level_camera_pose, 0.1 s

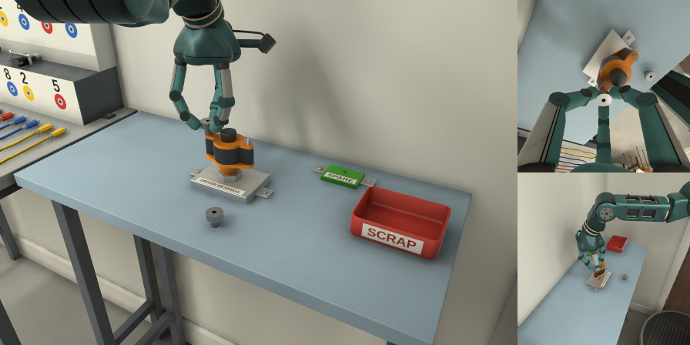R -84 283 628, -5 99 -12, -35 -13 -93, 22, tips 0 -19 153, 16 9 153, -17 10 153. Base. Camera 393, -1 52 85, 100 1 0
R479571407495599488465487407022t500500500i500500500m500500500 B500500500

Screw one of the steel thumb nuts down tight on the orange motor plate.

R479571407493599489446487417004t500519490i477487485m523487485
